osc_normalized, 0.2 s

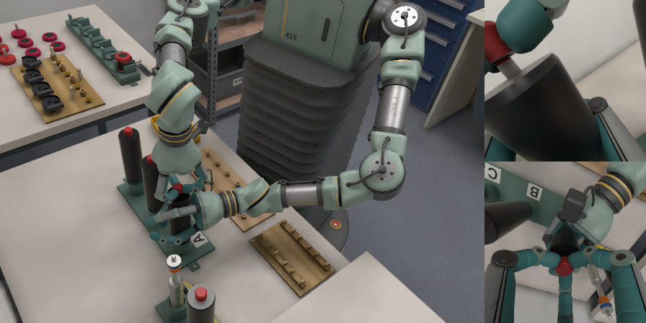R 628 23 215, 0 0 -100, 41 91 0, 13, tips 0 -15 131, 12 6 130, -12 7 131. L 679 -5 147, 83 -56 0, -56 -83 0, 30, tips 0 -13 124, 19 -14 147, -28 -14 147. Base. Camera 1047 434 871, -61 -39 -69, -59 81 7

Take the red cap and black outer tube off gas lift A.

[-0.003, 0.000, 0.057, 0.000, 0.000, 0.000, 1.00, 0.000, 0.000, 0.000, 0.000, 0.000, 0.000, 0.000, 0.000, 0.000, -0.001, -0.002, -0.001, 0.000, 0.000, 0.000, 0.49, 0.000, 0.000, 0.000, 0.000, 0.000, 0.000, 0.000, 0.000, 0.000, 0.000, 0.000, 0.000]
